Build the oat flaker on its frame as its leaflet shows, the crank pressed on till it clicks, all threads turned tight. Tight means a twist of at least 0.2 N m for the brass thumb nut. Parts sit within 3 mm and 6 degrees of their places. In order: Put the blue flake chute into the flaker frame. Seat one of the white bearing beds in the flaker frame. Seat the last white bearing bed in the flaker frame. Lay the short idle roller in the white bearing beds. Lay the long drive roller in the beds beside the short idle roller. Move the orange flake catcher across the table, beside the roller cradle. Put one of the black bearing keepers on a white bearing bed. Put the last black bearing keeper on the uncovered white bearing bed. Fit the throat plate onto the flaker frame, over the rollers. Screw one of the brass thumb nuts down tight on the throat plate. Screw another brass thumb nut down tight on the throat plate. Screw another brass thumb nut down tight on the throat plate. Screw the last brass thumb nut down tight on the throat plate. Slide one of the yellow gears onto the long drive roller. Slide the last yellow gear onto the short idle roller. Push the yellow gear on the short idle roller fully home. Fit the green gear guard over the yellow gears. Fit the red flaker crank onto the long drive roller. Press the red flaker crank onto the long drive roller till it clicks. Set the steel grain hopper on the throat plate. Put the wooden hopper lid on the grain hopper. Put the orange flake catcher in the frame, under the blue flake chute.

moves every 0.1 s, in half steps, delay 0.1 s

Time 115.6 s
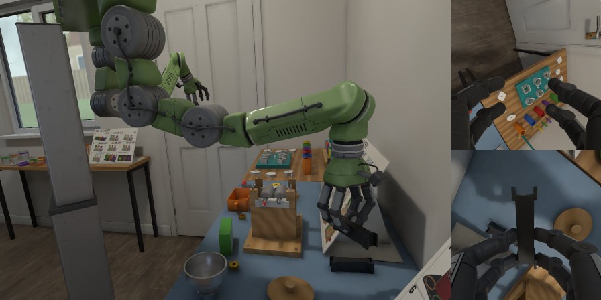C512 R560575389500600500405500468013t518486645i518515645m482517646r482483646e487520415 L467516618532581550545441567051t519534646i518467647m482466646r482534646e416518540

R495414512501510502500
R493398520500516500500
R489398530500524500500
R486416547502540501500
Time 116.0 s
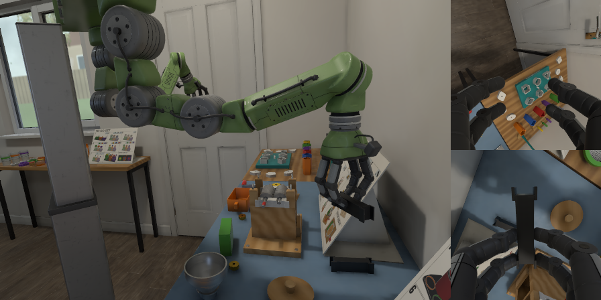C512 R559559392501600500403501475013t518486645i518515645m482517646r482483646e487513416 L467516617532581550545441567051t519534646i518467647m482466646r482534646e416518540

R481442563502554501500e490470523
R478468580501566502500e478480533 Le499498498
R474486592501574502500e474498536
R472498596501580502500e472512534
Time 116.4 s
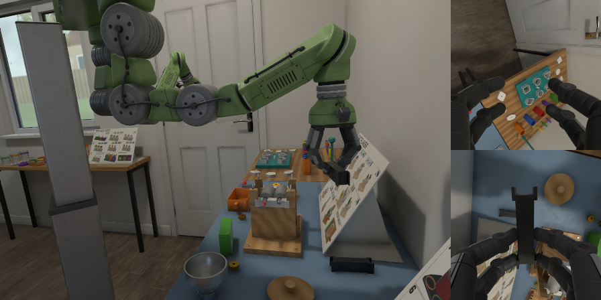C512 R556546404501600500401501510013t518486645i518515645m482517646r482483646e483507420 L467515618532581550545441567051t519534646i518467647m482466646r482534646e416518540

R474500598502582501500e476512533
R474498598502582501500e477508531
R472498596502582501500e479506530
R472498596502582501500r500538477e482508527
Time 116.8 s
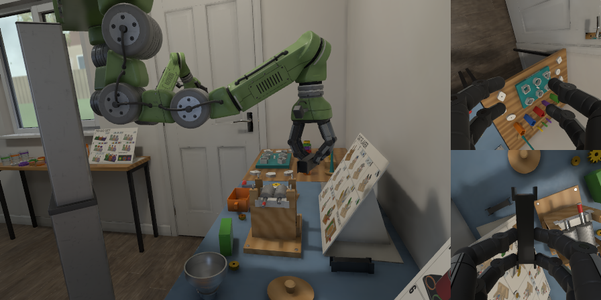C512 R551546424501600500422501563013t518486645i518515645m482517646r482483646e478510427 L467516618532581550545441567051t519534646i518467647m482466646r482534646e416518540

R474498596502582501500e486506526
R474500598502582501500e488502526
R474502596502580501500e490502525 Le500496500
R474510592502576501500
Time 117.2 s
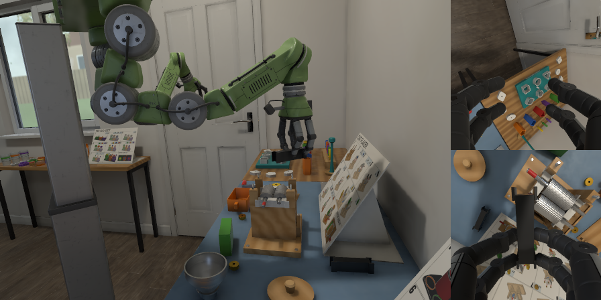C512 R546546444501600500470501596013t518486645i518515645m482517646r482483646e474511433 L467516618532581550545441567051t519534646i518467647m482466646r482534646e416519540

R476526581502568501500
R481560563500554500500
R488588542502536499500e488554509
R493580520502520499500
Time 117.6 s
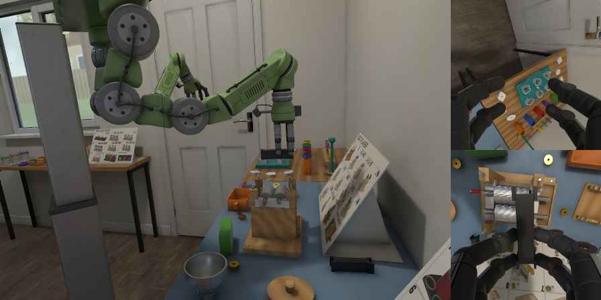C512 R541552461501600499518501598013t518486645i518515645m482517646r482483646e473518438 L467516618532581550545441567051t519534646i518467647m482466646r482534646e416518540

R498554507
R498526499502502499500
hold
hold
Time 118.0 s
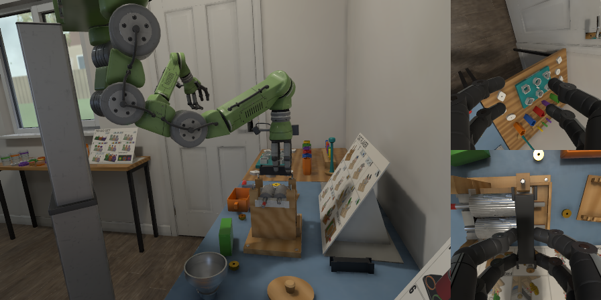C512 R540565464500600500527500596013t518486645i518515645m482517646r482483646e471524438 L467516618532581550545441567051t519534646i518467647m482466646r482534646e416518540

hold
hold
hold
R499500498
R499500496
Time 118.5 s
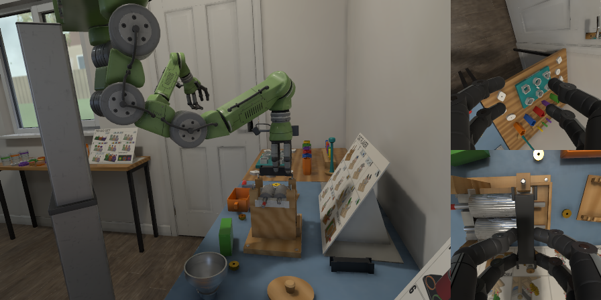C512 R541565464500600500527500596013t518486645i518515645m482517646r482483646e471524438 L467516618532581550545441567051t519534646i518467647m482466646r482534646e416518540

hold
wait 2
R498500499
R498502499
R498506501
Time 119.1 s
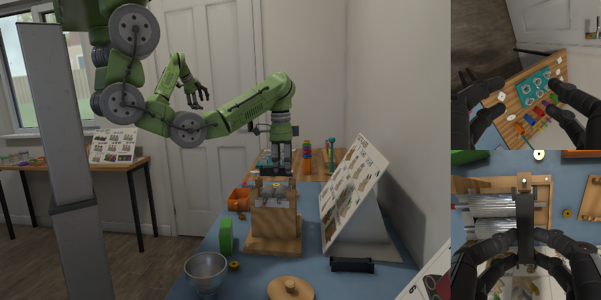C512 R541565464500600500527500596013t518486645i518515645m482517646r482483646e471524438 L467516618532581550545441567051t519534646i518467647m482466646r482534646e416518540

R498508501
R498512499
R498514499
R498512499
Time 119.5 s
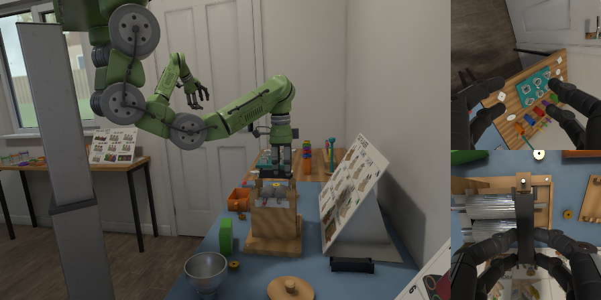C512 R540567464500600500527500596013t518486645i518515645m482517646r482483646e471525438 L467516618532581550545441567051t519534646i518467647m482466646r482534646e416518540

R498510499
Ri500469483m500462477
hold
hold
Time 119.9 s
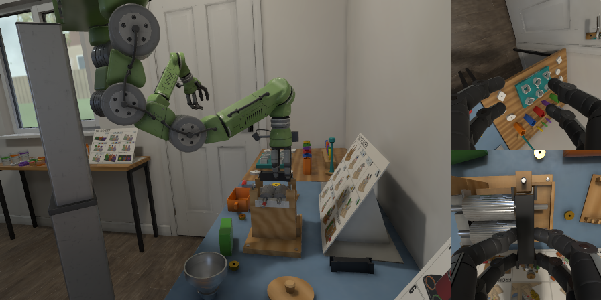C512 R540569464500600500527500596013t518486645i518514645m482517646r482483646e470527437 L467516618532581550545441567051t519534646i518467647m482466646r482534646e416518540

R499508498
R500516500
R500522500
R500522500
R500518500
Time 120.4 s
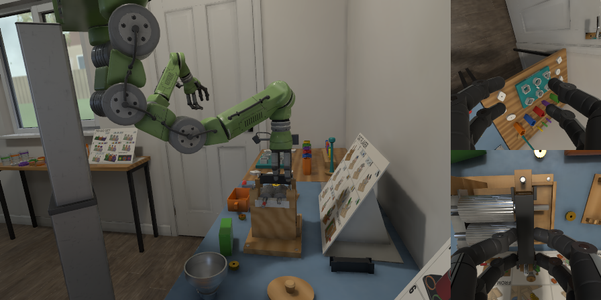C512 R540572464500600500527500596013t518486645i518514645m482517646r482483646e470528437 L467516618532581550545441567051t519534646i518467647m482466646r482534646e416518540

R500510500
hold
R500502500
hold
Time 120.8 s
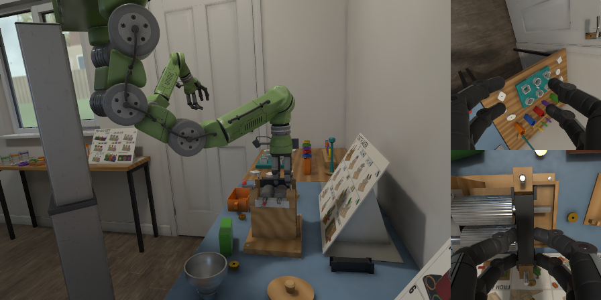C512 R540575464500600500527500596013t518486645i518514645m482517646r482483646e470530437 L467516618532581550545441567051t519534646i518467647m482466646r482534646e416518540

hold
Rt500517492i500476489m500470485r500530484
Rt500506498i500491497m500489496r500511496
Rt500499500i500501500m500500501r500500501
Rt500499500i500501500m500501500r500499500
Rt500499500i500502500m500502500r500499500
Rt500499499i500502499m500502499r500499499
Rt500496500i500505500m500505500r500497499
Rt500494501i500506501r500496500
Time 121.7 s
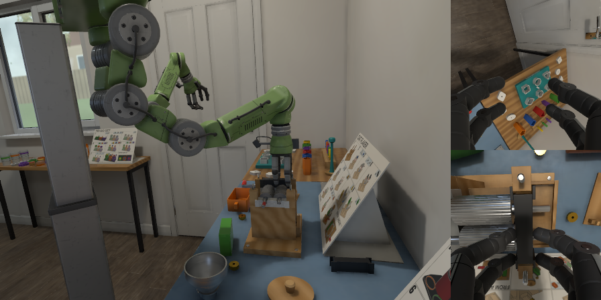C512 R540575465500600500527500596019t519482645i518517645m482520646r482479646e470530437 L467516618532581550545441567051t519534646i518467647m482466646r482534646e416518540

Rt500493501i500506501
Rt500493501i500504501
Rt500494501
Rt500495501
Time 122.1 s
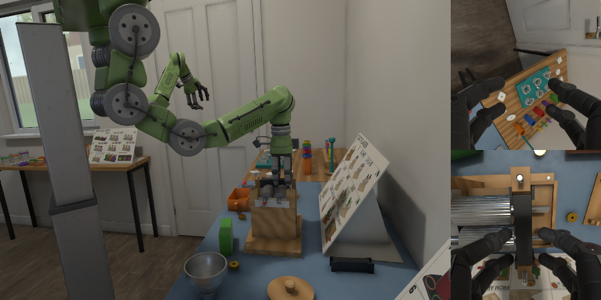C512 R540575465500600500527500596032t519476646i518523646m482524646r482476646e470530437 L467516618532581550545441567051t519534646i518467647m482466646r482534646e416518540

hold
hold
R499490496t499496501i500503500m500502500r500498500
R499476496
R498456499t499500500
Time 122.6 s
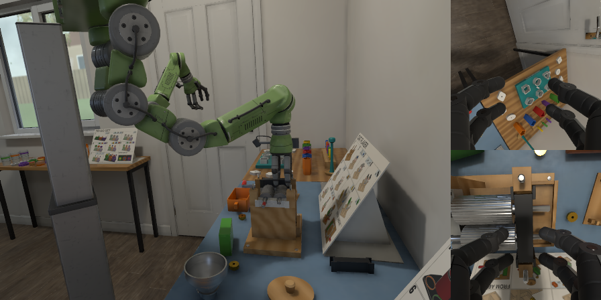C512 R540574464500600500527500596038t518471647i518525646m482525646r482475646e470529437 L467516618532581550545441567051t519534646i518467647m482466646r482534646e416518540

R498442501t500503499
R498448501500498500500
R498466499t501502500
R499482498
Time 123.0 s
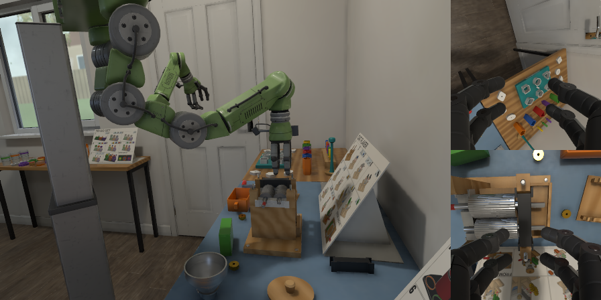C512 R540564465501600500526500596037t518473646i518526646m482526646r482474646e471525438 L467516618532581550545441567051t519534646i518467647m482466646r482534646e416518540

hold
hold
hold
R505500486502500499500t500499500i500501500m500501500r500499500
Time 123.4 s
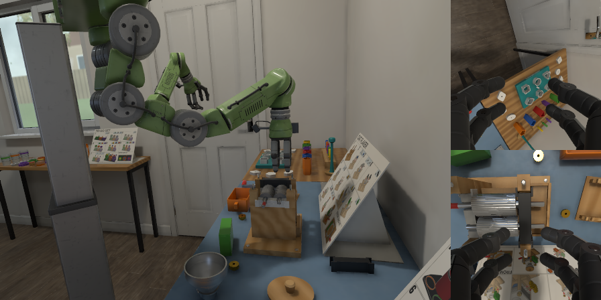C512 R540563464500600500526500596037t519474647i518526646m482526646r482474646e471523438 L467516618532581550545441567051t519534646i518467647m482466646r482534646e416518540

R513498470
R526498441504498499500
R540500417506496498500
R551502396510496497500
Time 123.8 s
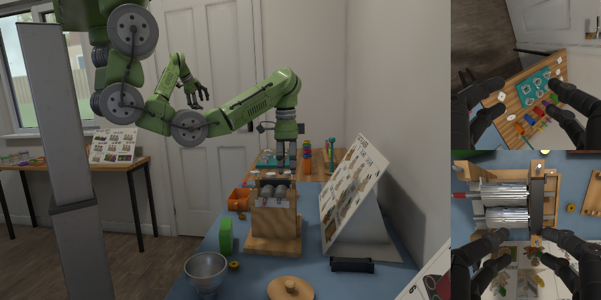C512 R544563456501600502525498597039t519473647i518527646m482526646r482473647e472523436 L467516618532581550545441567051t519534646i518467647m482466646r482534646e416518540

R557504386510496497500
R551508394508496498500
R542512415506498498500
R522510451
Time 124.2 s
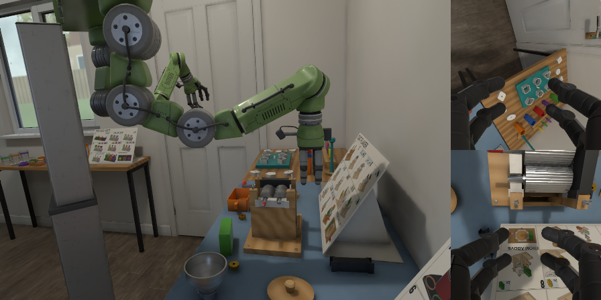C512 R555564435501600509523491597039t519473647i518527646m482526646r482473647e479523430 L467516618532581550545441567051t519534646i518467647m482466646r482534646e416518540

R506502482499500498500
hold
hold
hold
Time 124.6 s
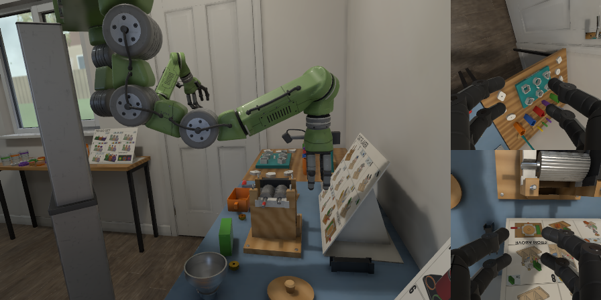C512 R558565431502600510523490597039t519473647i518527646m482526646r482473647e482523427 L467516618532581550545441567051t519534646i518467647m482466646r482534646e416518540

hold
R500504500 L499504498
R500516500e500510500 L498516499e501518502
R498532499e500528500 L498532499e501534502
